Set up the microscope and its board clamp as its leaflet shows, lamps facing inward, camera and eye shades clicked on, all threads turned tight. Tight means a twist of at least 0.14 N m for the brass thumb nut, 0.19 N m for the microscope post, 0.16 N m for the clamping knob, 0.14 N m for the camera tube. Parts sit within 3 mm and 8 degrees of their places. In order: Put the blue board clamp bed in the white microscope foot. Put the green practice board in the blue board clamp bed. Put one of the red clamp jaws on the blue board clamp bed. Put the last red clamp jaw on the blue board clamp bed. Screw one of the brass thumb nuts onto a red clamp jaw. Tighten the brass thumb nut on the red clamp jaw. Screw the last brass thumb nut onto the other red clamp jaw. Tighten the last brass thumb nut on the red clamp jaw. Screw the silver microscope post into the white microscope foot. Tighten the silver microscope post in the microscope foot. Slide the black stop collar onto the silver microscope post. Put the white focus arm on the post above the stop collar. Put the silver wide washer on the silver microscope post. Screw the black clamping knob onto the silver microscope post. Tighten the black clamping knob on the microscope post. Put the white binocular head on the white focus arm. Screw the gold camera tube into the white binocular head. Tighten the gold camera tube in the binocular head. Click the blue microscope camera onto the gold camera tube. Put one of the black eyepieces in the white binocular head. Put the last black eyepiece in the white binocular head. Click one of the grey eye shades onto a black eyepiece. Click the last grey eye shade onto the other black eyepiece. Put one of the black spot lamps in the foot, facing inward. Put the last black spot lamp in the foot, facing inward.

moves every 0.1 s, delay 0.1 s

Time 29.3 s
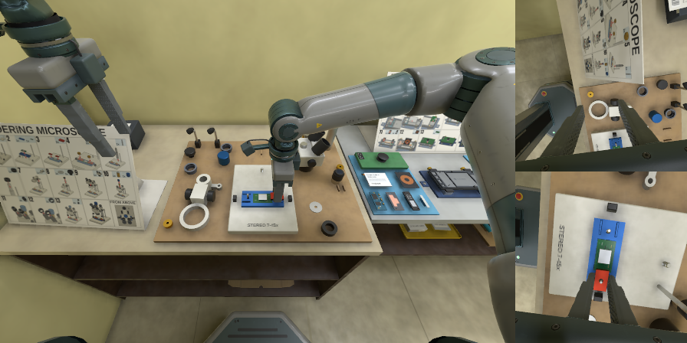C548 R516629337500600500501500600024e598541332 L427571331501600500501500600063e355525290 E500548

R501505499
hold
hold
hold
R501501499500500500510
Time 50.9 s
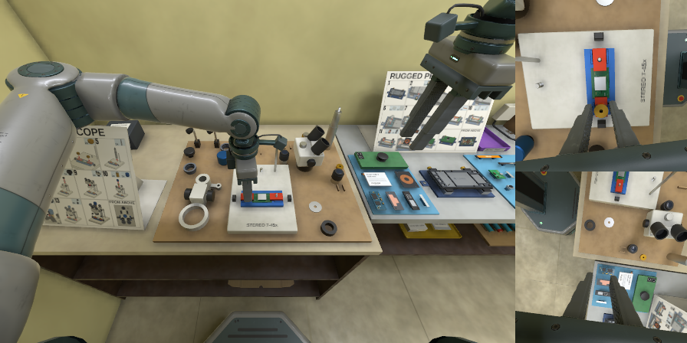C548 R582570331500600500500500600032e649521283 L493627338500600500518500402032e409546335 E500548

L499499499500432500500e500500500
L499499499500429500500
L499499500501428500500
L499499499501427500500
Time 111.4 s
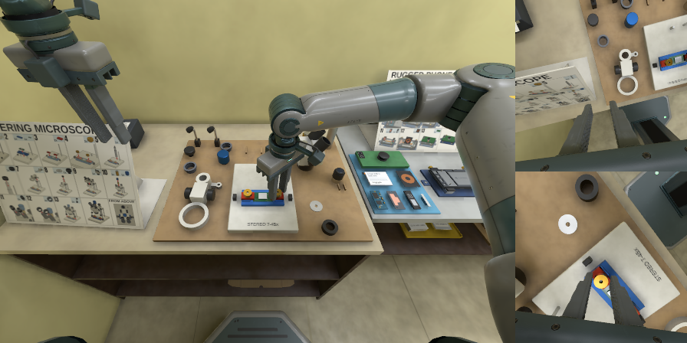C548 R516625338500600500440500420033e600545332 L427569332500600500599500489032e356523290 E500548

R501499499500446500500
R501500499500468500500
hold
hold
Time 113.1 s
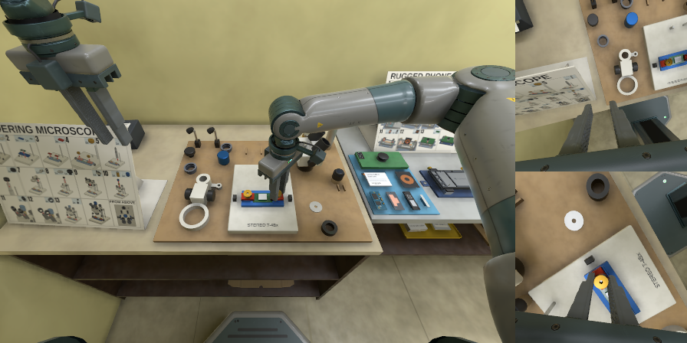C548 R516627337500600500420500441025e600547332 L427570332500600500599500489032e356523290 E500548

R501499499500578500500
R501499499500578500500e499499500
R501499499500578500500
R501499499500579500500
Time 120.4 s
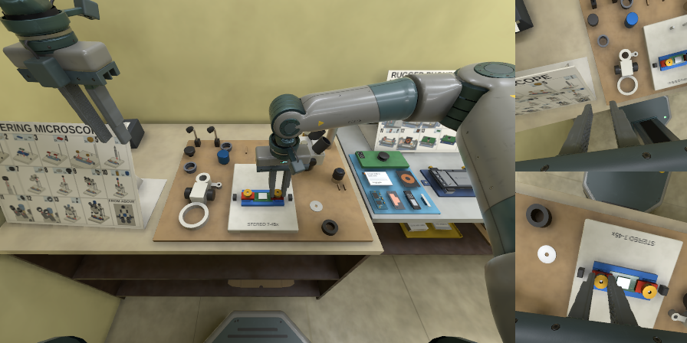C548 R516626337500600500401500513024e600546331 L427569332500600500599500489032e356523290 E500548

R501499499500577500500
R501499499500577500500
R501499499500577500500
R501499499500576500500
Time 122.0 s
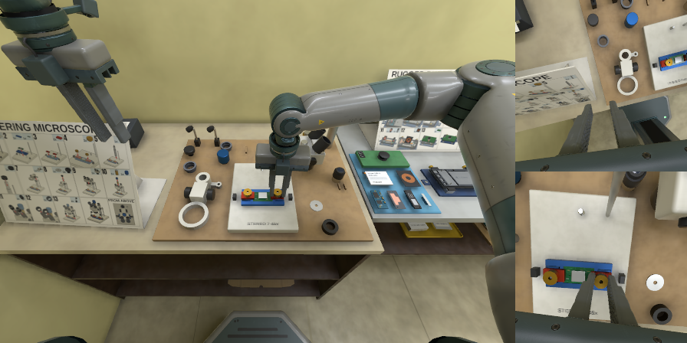C548 R516626337500600500597500475024e600545331 L427568332500600500599500489032e356522290 E500548

R501499499500536500500
R501499499500531500500
R501499499500529500500
R501499499500527500500
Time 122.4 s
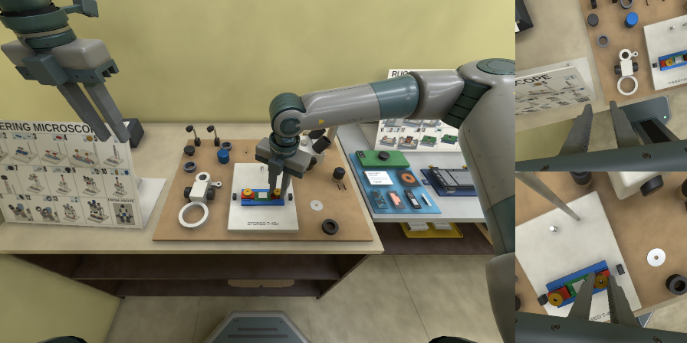C548 R516625337500600500579500439024e600544331 L427568332500600500599500489032e356522290 E500548

R501499499500520500500
hold
R501499499500506500500
hold
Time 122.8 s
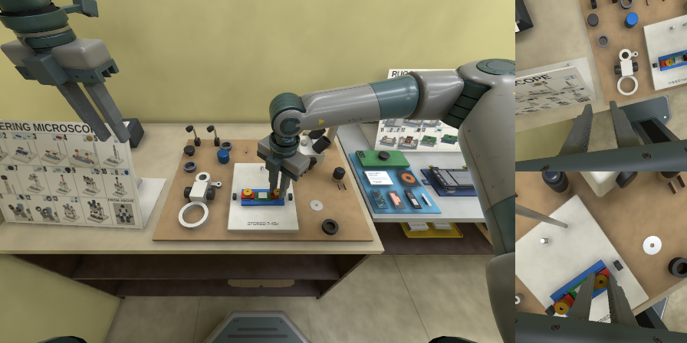C548 R516625337500600500571500430024e600544331 L427568332500600500599500489032e356522290 E500548

hold
hold
R501499499500501500518
R501497499500500500500
R501487500500498500500
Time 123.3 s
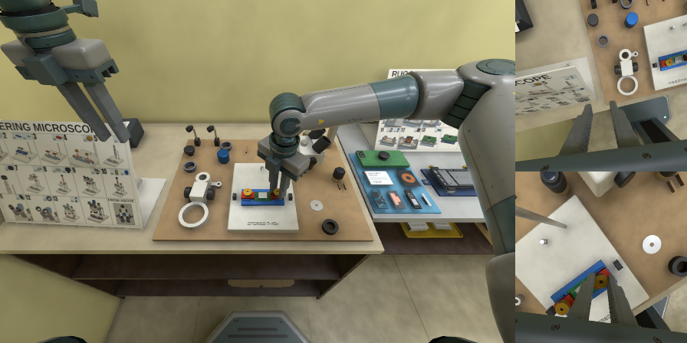C548 R516625337500600500570500429042e600544331 L427568332500600500599500489032e356522290 E500548

R503474502500494500500
R507462508500488500500
R513454514500482500500
R520452521500478500500e516475490
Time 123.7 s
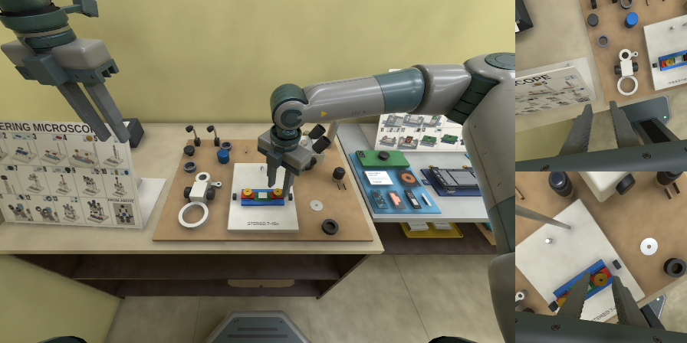C548 R517618339500600500576500434042e601539330 L427568332500600500599500489032e356522290 E500548

R524453526500476500500e517476489
R526454529500476500500
R527455530500475500500
R527455530500475500500
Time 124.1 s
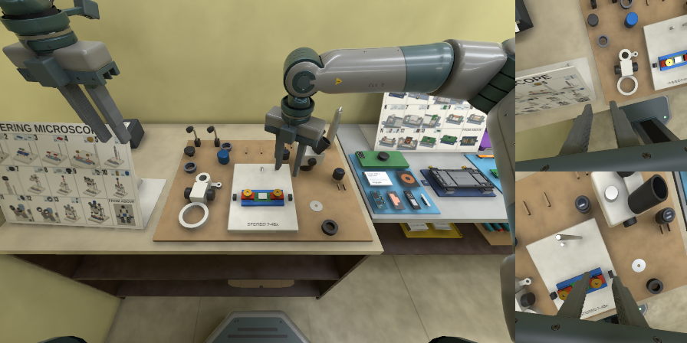C548 R524604347500600500590500455042e607533327 L427569332500600500599500489032e356523290 E500548

R527455530500475500500
R528458531501475500500
R529460533501475500500
R532465535501475500500
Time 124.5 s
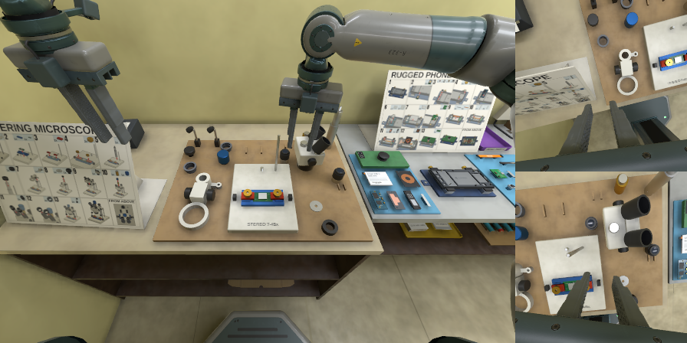C548 R533589358500600500599500484042e611529323 L427569332500600500599500489032e356523290 E500548

R534469538500475500500
R536476540500475500500
R537482542501475500500
R538489543501475499500
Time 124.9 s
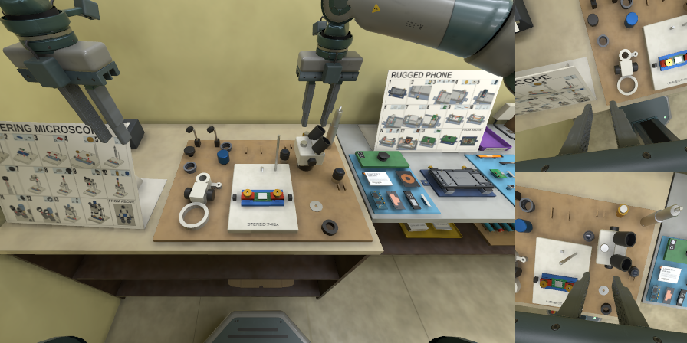C548 R544581371499600499599501511042e613528322 L427569332500600500599500489032e356523290 E500548

R539494544501475499500
R540497545501475499500
R540499545501475500500
R540500545501475500500
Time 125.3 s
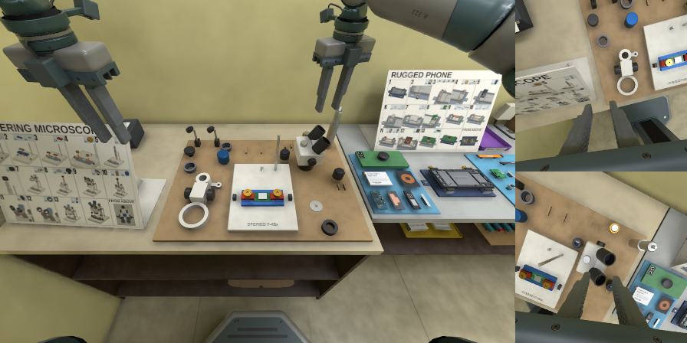C548 R556579385500600499593501538042e612529323 L427569332500600500599500489032e356523290 E500548

R539501545501476500500
R537504543501476499500
R535509540501477499500
R528515531501481499500
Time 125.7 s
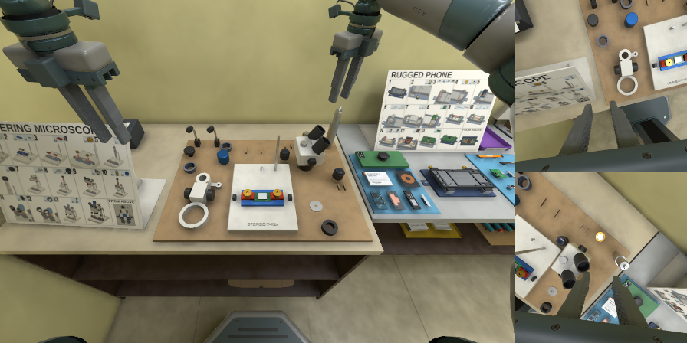C548 R566580397499600499582501558042e608531326 L427569332500600500599500489032e356523290 E500548

R519519522501485499500
R511516512
hold
hold
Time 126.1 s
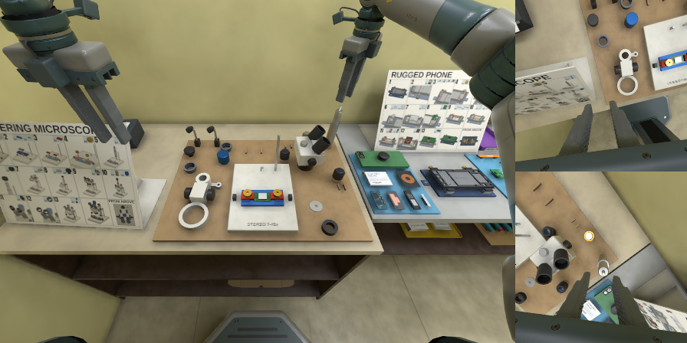C548 R572585404500600499572501570042e605533327 L427569331500600500599500489032e356523290 E500548

hold
hold
hold
R500512499
R500524499
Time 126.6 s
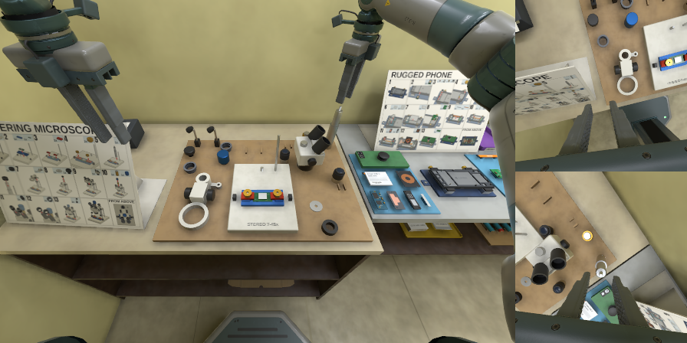C548 R573586405500600500571500570042e606534327 L427569331500600500599500489032e356523290 E500548

R500537499
R500542500
R501539499
R500533499
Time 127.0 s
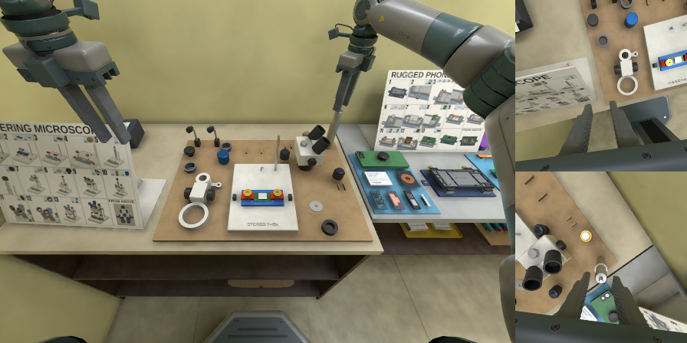C548 R572598405500600500571500570042e607540327 L427569332500600500599500489032e356523290 E500548

R500521498
R500511499
hold
hold
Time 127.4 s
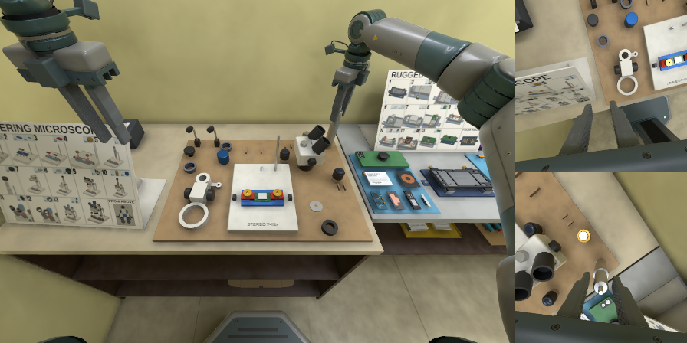C548 R572604405500600500571500570042e608543327 L427569331500600500599500489032e356523290 E500548

hold
hold
R501499499500500500472
hold
hold
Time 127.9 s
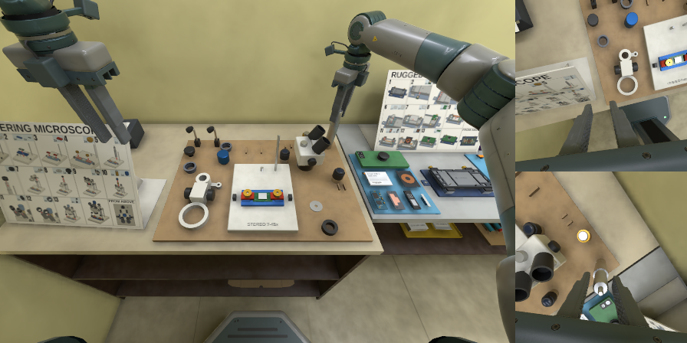C548 R572604405500600500571500570025e608543327 L427569331500600500599500489032e356523290 E500548

R500497499
R500485499
R498471499500499500500
R490456501501493500500
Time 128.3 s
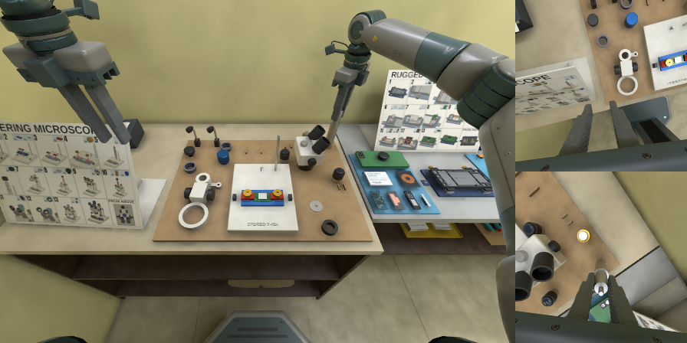C549 R572601405500600499571500570025e607542327 L427569331500600500599500489032e355523290 E500548

R478447503501485500500
R463449506501479500500
R451454509500476500500
R443463507500474500500
